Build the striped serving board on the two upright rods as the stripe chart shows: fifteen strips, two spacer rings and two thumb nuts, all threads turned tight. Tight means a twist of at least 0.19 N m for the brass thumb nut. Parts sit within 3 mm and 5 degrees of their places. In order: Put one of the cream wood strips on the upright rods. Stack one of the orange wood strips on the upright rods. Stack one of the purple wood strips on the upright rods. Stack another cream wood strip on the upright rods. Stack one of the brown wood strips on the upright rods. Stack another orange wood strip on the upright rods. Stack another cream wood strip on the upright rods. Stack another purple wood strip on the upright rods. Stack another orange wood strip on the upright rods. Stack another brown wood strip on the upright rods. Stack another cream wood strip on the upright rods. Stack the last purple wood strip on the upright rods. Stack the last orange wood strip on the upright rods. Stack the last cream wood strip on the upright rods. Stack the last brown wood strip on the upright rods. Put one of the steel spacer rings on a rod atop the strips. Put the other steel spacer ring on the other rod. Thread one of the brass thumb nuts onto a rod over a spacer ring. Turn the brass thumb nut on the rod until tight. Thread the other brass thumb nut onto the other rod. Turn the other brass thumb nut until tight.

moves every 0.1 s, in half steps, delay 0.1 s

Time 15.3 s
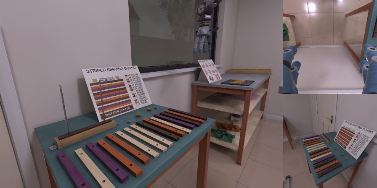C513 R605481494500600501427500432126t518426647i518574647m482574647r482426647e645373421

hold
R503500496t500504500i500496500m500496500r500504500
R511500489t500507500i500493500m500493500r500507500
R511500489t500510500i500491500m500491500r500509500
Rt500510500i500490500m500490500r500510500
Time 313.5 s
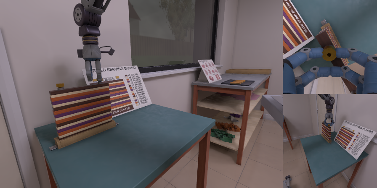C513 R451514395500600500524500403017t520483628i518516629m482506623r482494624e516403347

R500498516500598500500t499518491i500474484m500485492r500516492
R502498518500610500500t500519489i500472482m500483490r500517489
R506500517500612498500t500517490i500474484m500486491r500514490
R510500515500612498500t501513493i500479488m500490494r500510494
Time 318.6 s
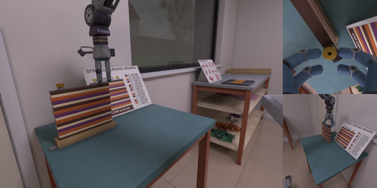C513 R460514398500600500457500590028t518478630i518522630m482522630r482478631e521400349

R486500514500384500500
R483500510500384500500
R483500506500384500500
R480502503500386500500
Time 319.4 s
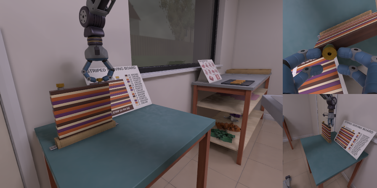C513 R453514400500600500416500445028t518478630i518522630m482522630r482478631e517404350

R488500483500384502500
R492500483500384502500
R496502482500384500500
R502500482500388500500
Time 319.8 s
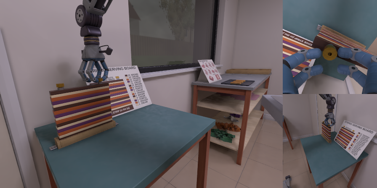C513 R451514397500600500487500401028t518478630i518522630m482522630r482478631e516404348

R504498483498406500500
R505498489500430500500
R503502496500460500500
R502500498
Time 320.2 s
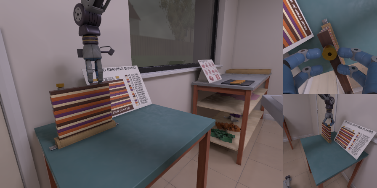C513 R452514394500600500543500410028t518478630i518522630m482522630r482478631e516403347

hold
hold
Rt500502500i500498500m500498500r500502500
Rt500505500i500495500m500495500r500505500
hold
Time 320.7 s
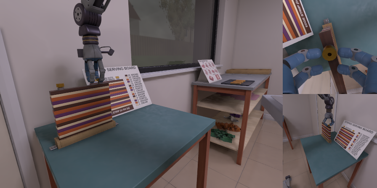C513 R452514394500600500549500413027t518478630i518521630m482521630r482479631e517402346

R500500500500502500500t500504500i500495500m500495500r500505500
Rt500501499i500495498m500495498r500505498
R500500502500504500500t500509494i500483490m500485491r500516491
R499502504500520500500t500516489i500474481m500476483r500524483
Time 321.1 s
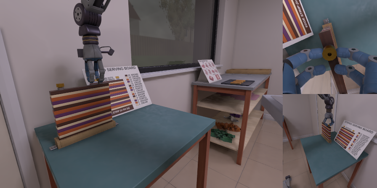C513 R452514394500600500548500412020t518482631i518518631m482515630r482485630e517402346

R497500506500542500500t501518488i500473480m500479484r500521484
R496498513500574500500t501518491i500474484m500485492r500515492
R496498517500602500500t500516492i500476486m500487493r500513493
R501498520502614500500t499516492
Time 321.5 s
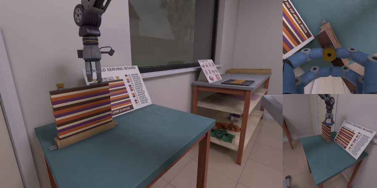C513 R451514395500600500519500402016t519484629i518516629m482506624r482494625e516403347

R506500517500616498500t500514492i500477487m500489493r500512493
R510500515500616498500t501511494i500481490m500493497r500507496
R512500515500616500500t501508495i500486493m500497499r500503498
R516500512500616500500t500505497i500489495m500500501r500499500
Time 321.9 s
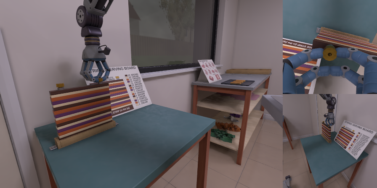C513 R452514399500600500439500421017t518484630i518517630m482506626r482494626e517404349

R517502510500616500500t500504498i500491497m500503502r500497502
R519502506500616498500t500503498i500493497m500504502r500497501
R520500499500616498500t500503499i500494498m500504502r500496502
R520500495500616498500t500502499i500495498m500504502r500496502
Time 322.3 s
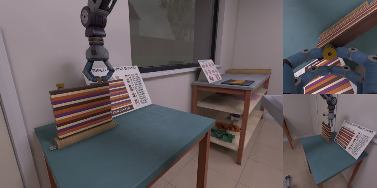C513 R456514401500600500400500494018t519483630i518517631m482508627r482492628e518403350

R519500493502614500500i500496499m500504502
R517502490502614500500t500502499r500497501
R514502486500616500500
R510502485500616500500t500503499i501495498m500500499r500501500
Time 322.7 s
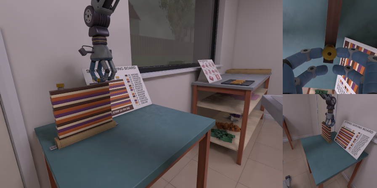C513 R459514399500600500429500571019t519482631i518517631m482513630r482488629e521400349

R506502481500616498500t500505498i501492497m500497498r500504498
R501500480500616498500t500506497i501491496m500495497r500505497
R497500480500616500500i501490496m500495498r500505498
R493500481500616500500i501490496r500503499
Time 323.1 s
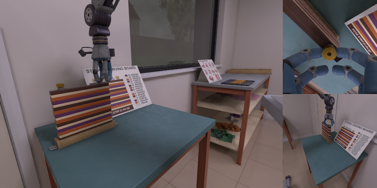C513 R461514396500600500507500600018t519482630i518517631m482511628r482490628e521398347

R490502485500616500500i501491496m500499500r500501500
R486500486500616498500t500504498i501492497m500502501r500498501
R484500488500616498500t500503499i501494498m500503502r500497502
R481502492502616500500i501495498m500504502r500496502
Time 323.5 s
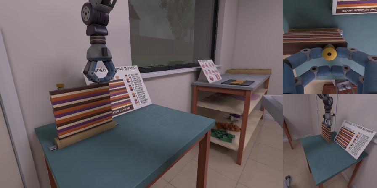C513 R459514392500600500580500560018t519483630i518517631m482508627r482492627e520398345

R481502496502612500500t500502499i501496498r500496501
R484502500500594500500i501496498m500503501r500497501
R488502504500572500500i501496499r500498501
R494500503500540500500t499503499i501494498m500499500r500501500
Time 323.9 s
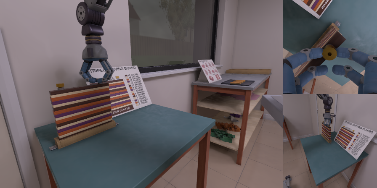C513 R455514392500600500599500486019t519482630i518517631m482512629r482488629e518399345

Rt499505498i501491496m500496498r500504498
Rt500506497i501489495m500494497r500506497
R500502500500500500500i501490495
Ri501491496m500499499r500501499
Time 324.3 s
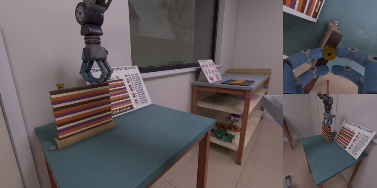C513 R454514392500600500595500468018t518483630i518517631m482508627r482492627e518400345

Rt500504499i501494498m500501501
Rt500501500i500498500m500501501
Rt500499500i500500501m500501500
Ri500500499r500499501
R500502500500498500500t500499500i500501500m500501500r500498501
Rm500502500
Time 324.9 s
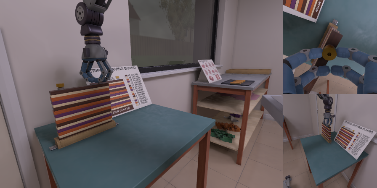C513 R454514392500600500595500468021t519481631i518518631m482509627r482492627e518400345

R500500500500496500500t500497500i500503500m500504500r500496500
R504500499498480500500t500494500i500506499m500509501r500491501
R506500497498458500500t500496500m500510502r500490502
R512500498500426500500t500499500i500502500m500508503r500492502
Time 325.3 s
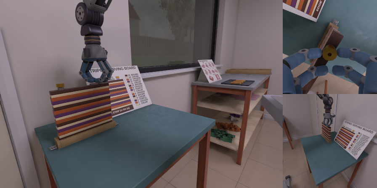C513 R455514392500600500597500475027t519478631i518521631m482513627r482487628e518400345

R516498500500398500500t500502500i500499500
R519498504500386500500
R517500508500384500500r500499501
R516500512500384502500m500501500r500499501
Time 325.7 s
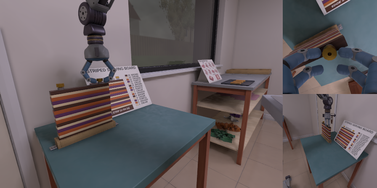C513 R458514392500600500591500541029t519478631i518523630m482521630r482479630e520398345

R512500515498384502500
R508500517498384500500
R505500520500384500500
R501500520500384500500
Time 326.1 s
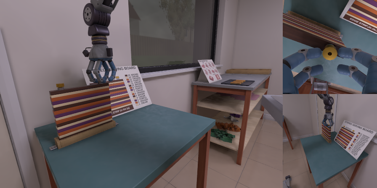C513 R461514395500600500519500598028t519478631i518522630m482521630r482479631e521398347

R498500518500384500500
R494502517500384500500
R490500515498384502500
R486500514498384500500
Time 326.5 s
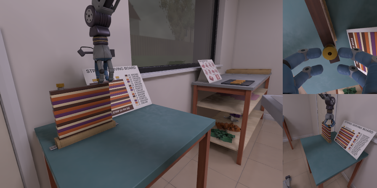C513 R460514399500600500438500579028t519478631i518522630m482522630r482479631e521401349

R483500510500386500500
R481500507500384500500
R480500503500384502500
R482500498500384502500
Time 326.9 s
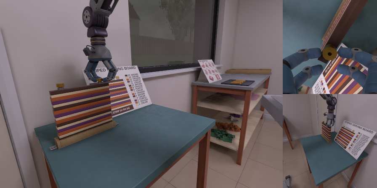C513 R457514401501600500401501516028t519478631i518522630m482522630r482479631e519403350

R481500494500384500500
R483500490500384500500
R486500486498384500500
R490500485498386500500
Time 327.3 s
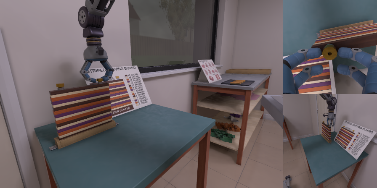C513 R452514400500600500430500428028t519478631i518522630m482522630r482479631e517404349

R492502483500386500500
R496500482500384502500
R500500482500386502500
R504500485500406500500
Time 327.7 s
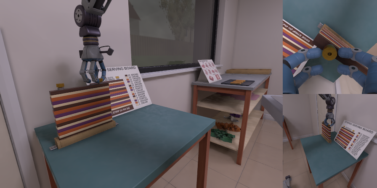C513 R451514397500600500497500400028t519478631i518522630m482522630r482479631e516404348

R505498489500430500500
R503500496500460500500
hold
hold
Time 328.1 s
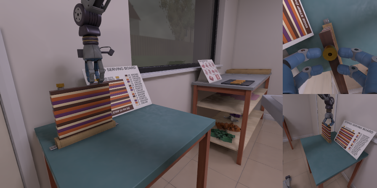C513 R452514394500600500549500413028t519478631i518522630m482522630r482479631e516402346

hold
Rt500504500i500497500m500497500r500504500
Rt500505500i500495500m500495500r500505500
Rt500505500r500505500
R500500500500502500500t500503500i500495500m500495500r500505500
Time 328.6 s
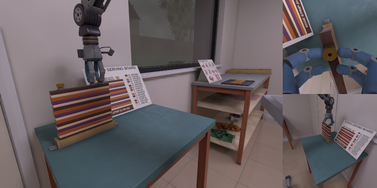C513 R452514394500600500549500413023t519481631i518520630m482519630r482481631e516402346

Rt500498500i500501500m500495500r500504500
R500500500500504500500t500502498i500493497m500495498r500506497
R498500502500520500500t500511493i500482489m500485490r500516489
R497500506500544500500t500518488i500473481m500477482r500524482
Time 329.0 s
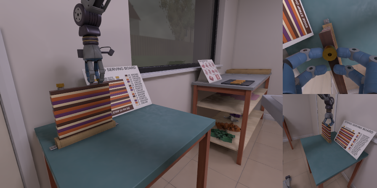C513 R452514394500600500547500412021t519482631i518518631m482513630r482487630e516402346

R496500513500576500500t500519487i500472480m500479484r500521484
R498498516500600500500t499521487i500471480m500481487r500519488
R500496518500612500500t499520489i500471482m500481488r500518489
R504496518500616500500i500471481m500480487r500519488
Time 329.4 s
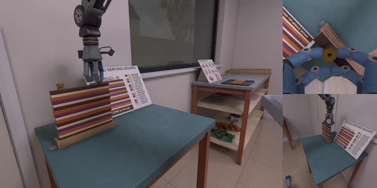C513 R451515396500600500498500400016t519484629i518516629m482507625r482495625e516404348

R508498517500616498500t501520488i500470480r500519486
R512500515500616498500t501518487i500472481m500482487r500517487
R516500512500616500500t500515490i500476485m500486491r500513491
R519500508500616500500t499511493i500481490m500491495r500508495
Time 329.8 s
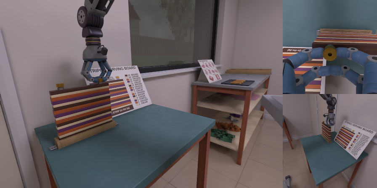C513 R453514400500600500424500435016t519485631i518517630m482506627r482495626e517405350

R519500504500616498500t499510495i500483491m500493496r500506496
R520500501500616498500t500509495i500485492m500495497r500504497
R520500497502616500500t500507496i500487494m500497498r500502499
R519500491502616500500t500506496i500489495m500500499r500501500
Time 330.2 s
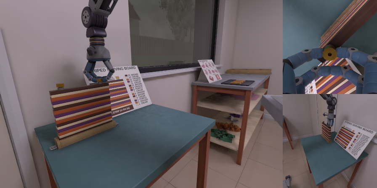C513 R457514401500600500401500515017t519484631i518517631m482506627r482495627e519403350

R517500488500616498500t500505497i500491496m500501500r500499501
R514500486500616500500i500492497m500501501r500498501
R510500485500616500500t500505497
R508500481500616500500i500491496m500499500r500500499
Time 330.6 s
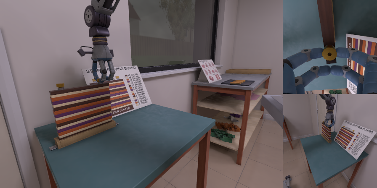C513 R460514399500600500446500584018t519483631i518517631m482508628r482493628e521400349

R502502482500616498500t500506497m500499499r500501499
R497500480500616498500i500490495m500498498r500502499
R494500483500616500500t500507496i500489495m500498498r500503499
R492500483500616500500t500508496i500488494m500497498
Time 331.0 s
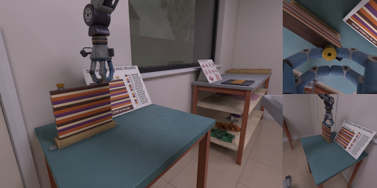C513 R460514395501600500528500596018t519483631i518517631m482508627r482493627e521398347

R486500486500616500500r500503498
R482500488500616500500
R481500492502616500500r500502499
R481500496502612498500
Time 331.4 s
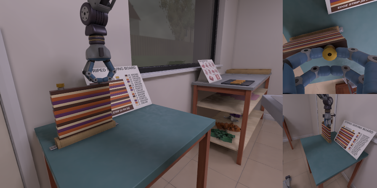C513 R458514392500600500591500542018t519483631i518517631m482507627r482494627e520398345

R484500500500596498500
R488500502500572500500
R494500503500540500500t500507496i500489495m500498499
R498500500500514500500
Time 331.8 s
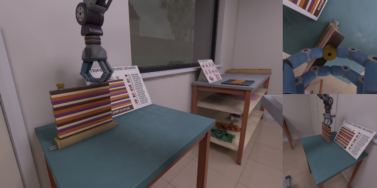C513 R455514392500600500597500474018t519483631i518517631m482507627r482494627e518400345

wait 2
Rt500505497i500492496m500499499r500501499
Rt500502499i500497499m500499500r500501500
Rt500499500i500500501m500501500r500499500
Ri500501500
R500500500500498500500t500499500m500501500r500499500
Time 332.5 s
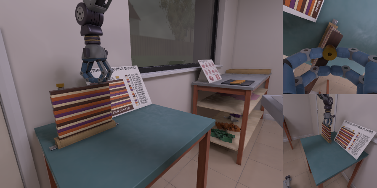C513 R454514392500600500595500468020t519482631i518518631m482508627r482494627e518400345

R500500500500494500500i500501499m500501500r500499500
R504500499500478500500t500497500i500503500m500503500r500497500
R508500497500458500500t500494499i500506499m500510501r500490501
R514500498500424500500t500496499m500511502r500488502
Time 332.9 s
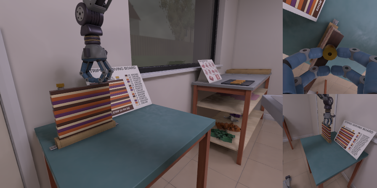C513 R455514392500600500597500476023t519481631i518520631m482509627r482492627e518400345

R516502500500398502500t500499500i500502500m500509503r500490503
R519500506498384502500t500502500i500499500m500505502r500494502
R517500508500382500500i500497500
R514500512500382500500i500498500r500498501
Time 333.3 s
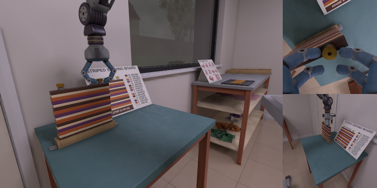C513 R459515392500600500586500552030t519478630i518523631m482520630r482480630e520398345

R512500515500382500500
R511500519498382500500
R505500520498382500500
R499500520500382502500
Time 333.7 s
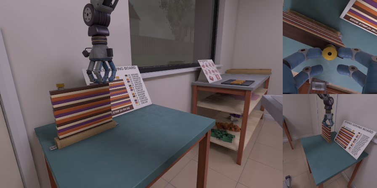C513 R461515395500600500527500596028t519478630i518522631m482521630r482479631e521398347

R496500519500382502500
R494500517500380500500
R488500516500380500500
R485500512500382500500
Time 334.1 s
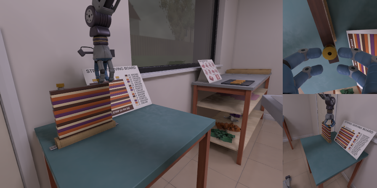C513 R460515399500600500443500582027t519478630i518522631m482521630r482479631e521400349

R483500510500382500500
R480500505498382500500
R480500501498382500500
R479500497500382502500
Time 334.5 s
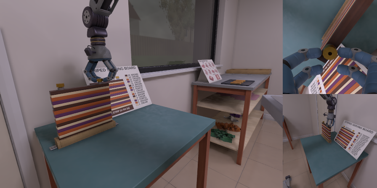C513 R457514401500600500400500509027t519478630i518522631m482521630r482478631e519403350

R481500492500382502500
R484502488500382500500
R488502487500386500500
R492500487500404500500
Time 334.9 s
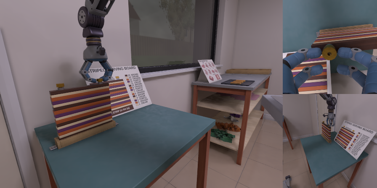C513 R452515399500600500436500423027t519478630i518522631m482521630r482478631e516405349

R497500490500428500500
R499500494500460500500
R500500498500486500500
hold
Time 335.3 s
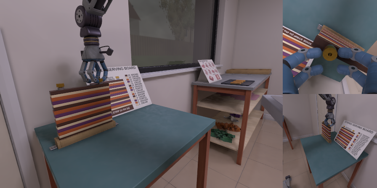C513 R452515398500600500475500403027t519478630i518522631m482521630r482478631e516404348

hold
Rt500502500i500498500m500499500r500502500
R500500498t500505500i500495500m500495500r500505500
Rt500508501i500492500m500492501r500508500
Rt499509500i500493500m500491500r500505500
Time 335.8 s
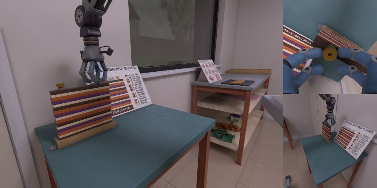C513 R451515397500600500476500403021t519482630i518519631m482518630r482481631e516404348

Rt499497500i500500499m500495500r500505500
R500500500500502500500i500500499m500496500r500505500
Rt500507495i500486493m500490494r500511494
R500500500500504500500t500517491i500475485m500480486r500520486
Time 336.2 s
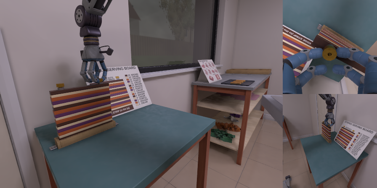C513 R451514397500600500475500403022t518480631i518519631m482512631r482487631e516404348

R500500502500514500500t500521486i500469477m500476479r500524479
R503500506500528500500i500471478m500480484r500520484
R503498510500552500500t501521487i500469478m500479485r500521485
R506498511500570500500t502521488
